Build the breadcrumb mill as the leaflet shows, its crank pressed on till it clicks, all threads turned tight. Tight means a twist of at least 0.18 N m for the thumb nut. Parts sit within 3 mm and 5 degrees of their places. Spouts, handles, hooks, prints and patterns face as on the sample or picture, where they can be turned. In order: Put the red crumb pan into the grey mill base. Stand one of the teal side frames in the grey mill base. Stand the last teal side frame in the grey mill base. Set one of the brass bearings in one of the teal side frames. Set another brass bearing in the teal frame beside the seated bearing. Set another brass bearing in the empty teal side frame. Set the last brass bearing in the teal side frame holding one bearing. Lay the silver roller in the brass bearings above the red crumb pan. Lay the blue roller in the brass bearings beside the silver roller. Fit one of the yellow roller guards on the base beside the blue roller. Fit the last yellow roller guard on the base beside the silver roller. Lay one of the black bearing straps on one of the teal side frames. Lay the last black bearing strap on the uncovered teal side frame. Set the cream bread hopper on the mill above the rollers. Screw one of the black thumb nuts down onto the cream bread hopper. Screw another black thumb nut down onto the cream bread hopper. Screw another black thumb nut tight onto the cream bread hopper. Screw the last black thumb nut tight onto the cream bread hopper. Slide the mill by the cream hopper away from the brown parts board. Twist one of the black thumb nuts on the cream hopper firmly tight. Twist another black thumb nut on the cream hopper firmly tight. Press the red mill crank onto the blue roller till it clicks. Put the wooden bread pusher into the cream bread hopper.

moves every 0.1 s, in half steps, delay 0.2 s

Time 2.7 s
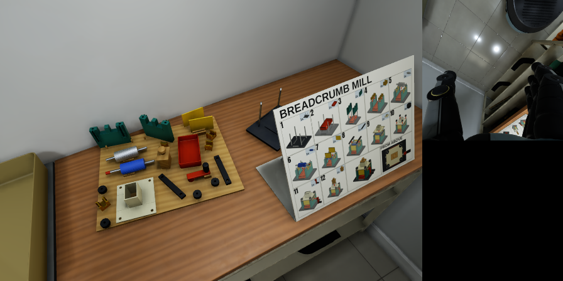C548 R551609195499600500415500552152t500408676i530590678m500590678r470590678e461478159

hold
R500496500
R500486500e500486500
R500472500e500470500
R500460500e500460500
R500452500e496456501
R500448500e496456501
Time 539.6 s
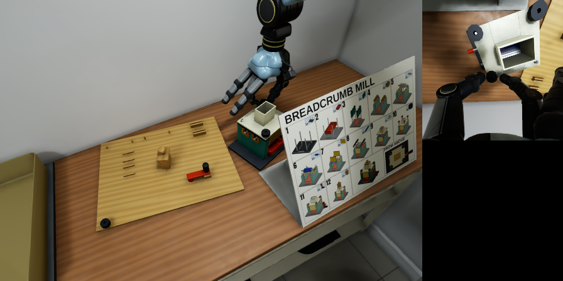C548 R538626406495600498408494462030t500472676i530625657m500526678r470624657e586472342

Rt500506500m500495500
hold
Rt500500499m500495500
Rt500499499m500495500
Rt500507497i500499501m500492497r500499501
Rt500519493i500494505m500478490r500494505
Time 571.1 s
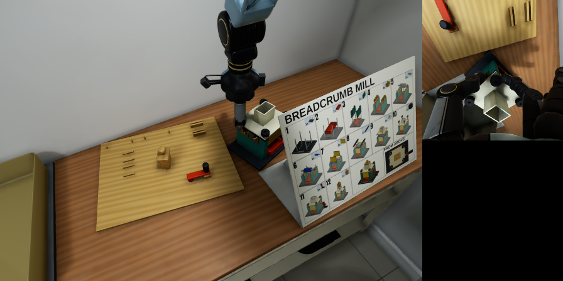C548 R518626386500600506505494600033t500473676i530625657m500529678r470625656e541463317

R517500497m500495499
R506500516
R493500532m500499500
R478500534m500501500
R466500522
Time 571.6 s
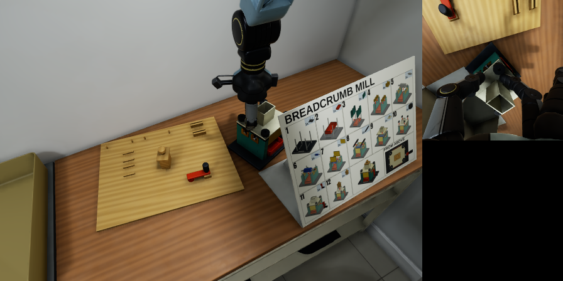C548 R524626386500600505506495600030t500472676i530625657m500525678r470625656e544463319

R458500510
R461500514
R472500518t500503499
R486500502t500504499
R495500482
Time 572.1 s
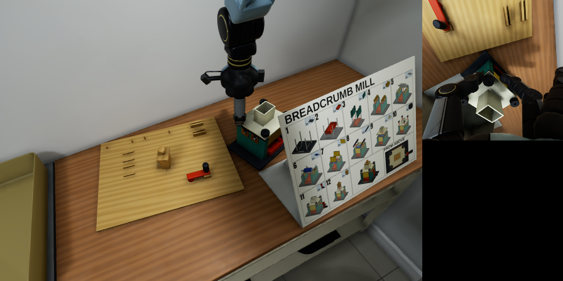C548 R516626391500600505505495600033t500469676i530625657m500526678r470625656e540466320

R507498468
R522498466t500501500
R536500479t500499500
R542502490t500499500
R538502488
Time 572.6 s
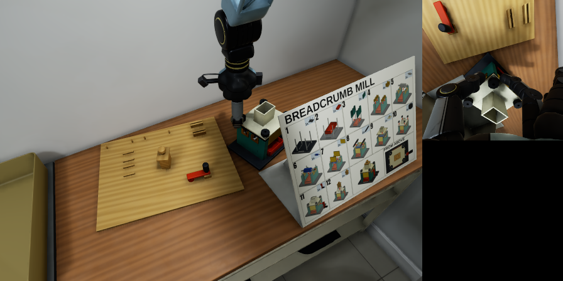C548 R516626387500600506505494600030t500473676i530625657m500526678r470625656e540464318

R528500482m500495499
R517498497
R505500518m500496499
R493500532m500499500
R479500532
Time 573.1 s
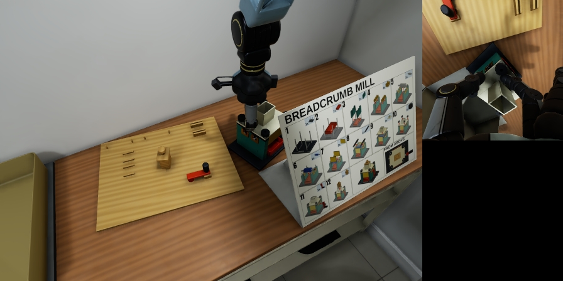C548 R524626384500600506505494600031t500472676i530625657m500526678r470625656e545461318

R466500522m500501500
R458500510m500501500
R461500514
R472500518t500503500
R485500504
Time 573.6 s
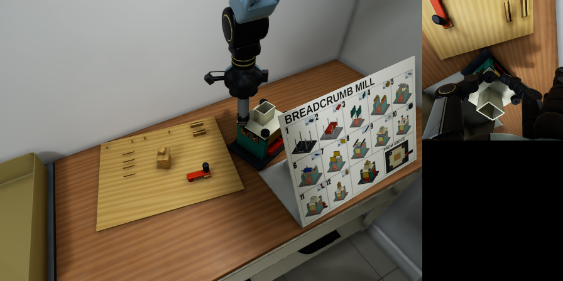C548 R518626390500600505505495600032t500470676i530625657m500525678r470625656e541465320

R495500482t500504499
R507498468
R522498466t500501500
R536500479t500499500
R542502488
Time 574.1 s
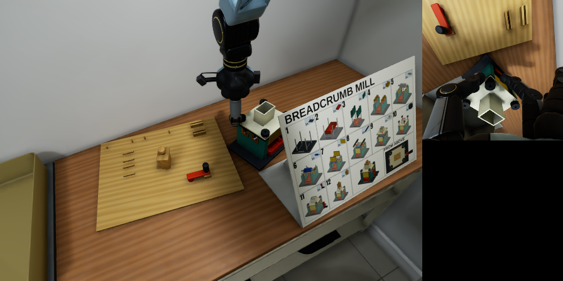C548 R514626388500600505505495600030t500473676i530625657m500526678r470625656e539465319

R539500486
R527498483m500495499
R512500499
R497502521m500496499
R481502524m500499500
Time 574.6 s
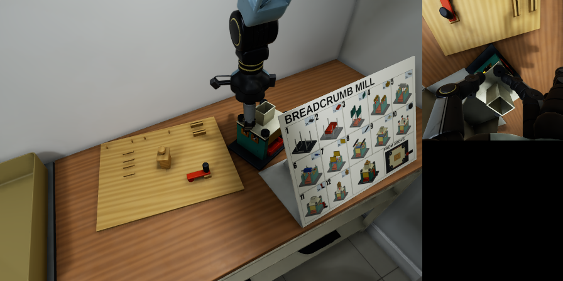C548 R524626384500600506505494600032t500472676i530625657m500527678r470625656e545462318

R469500515
R475498507m500501500
Rm500501500
hold
hold
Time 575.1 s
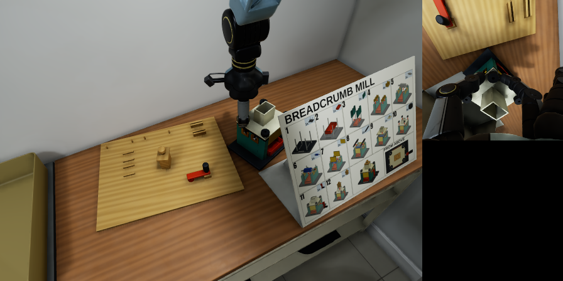C548 R519626388500600505505495600030t500472676i530625657m500525678r470625656e542464319

hold
R504500502
R510498507
R515498511
R511500514
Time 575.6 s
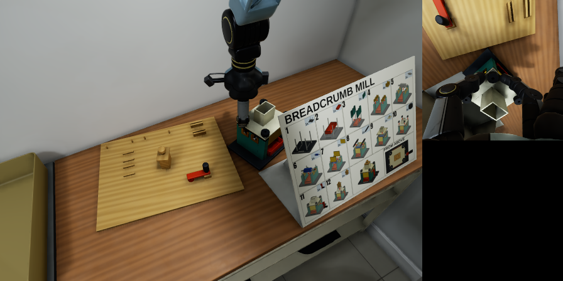C548 R519626388500600505505495600030t500472676i530625657m500526678r470625656e542464319

R491500511
R468500508t500501500
R461500514t500503500
R470500518t500505499
R483500503
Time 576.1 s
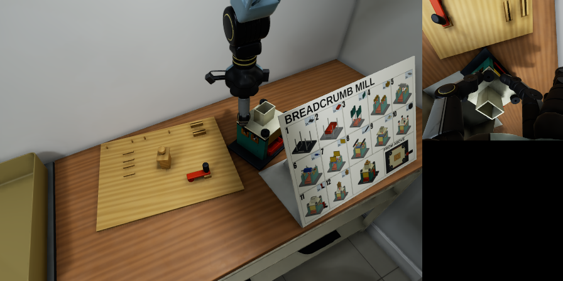C548 R519626390500600505505495600034t500468676i530625657m500526678r470625656e542465320

R494500484t500506499
R507500470
R522500466t500501500
R534498478t500499500
R542500490
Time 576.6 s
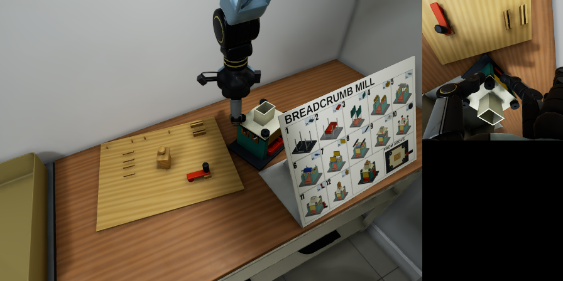C548 R515626389500600505505495600029t500474676i530625657m500526678r470625656e540465319

R538500488
R529500484t500499500m500496499
R517500497m500497500
R505500518m500499500
R493500532
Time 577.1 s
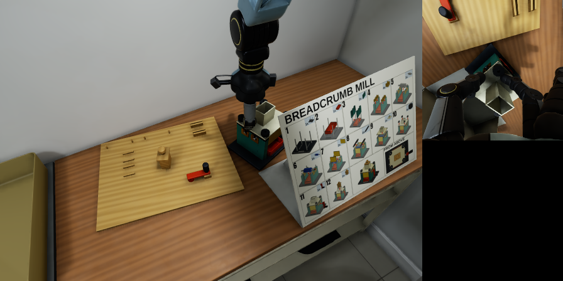C548 R524626384500600506505494600030t500473676i530625657m500526678r470625656e545462318

R479500532
R464500521
R458500510
R461500514
R472500518t500503500
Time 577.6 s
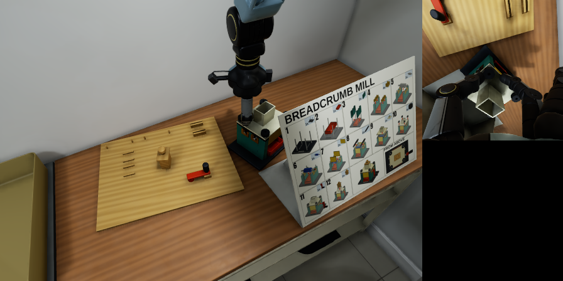C548 R521626390500600505506495600032t500470676i530625657m500525678r470625656e543464320

R485500504
R495500482
R507498468t500503499
R520498465t500501499
R536500479
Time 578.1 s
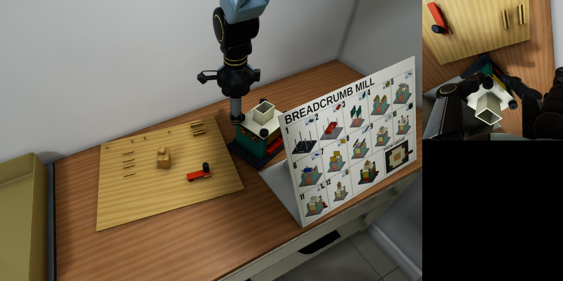C548 R514626391500600505506495600030t500472676i530625657m500525678r470625656e539466320

R544502489t500499500
R540502485m500495499
R528500482m500494499
R514498498m500495499
R506500520m500499500
